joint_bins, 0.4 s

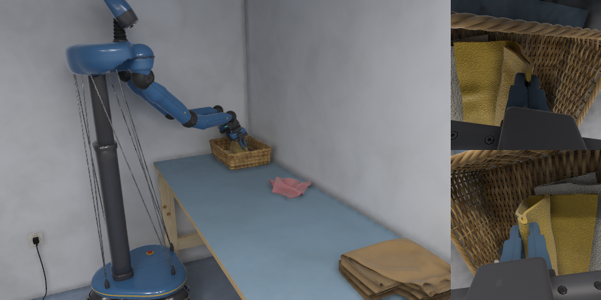R joints -19 40 49 -10 -68 116, 714 -32 111, 39 -3 -92, -92 8 -39, 11. L joints 0 37 54 2 -68 84, 734 212 109, 39 -3 -92, 92 -8 39, 5. Torso joints 768. Base. Camera -343 -2194 788, 38 88 -28, 91 -41 -5

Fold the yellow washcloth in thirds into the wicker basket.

128 129 123 132 122 128 17 128 129 123 127 121 128 11 128 128 128 128
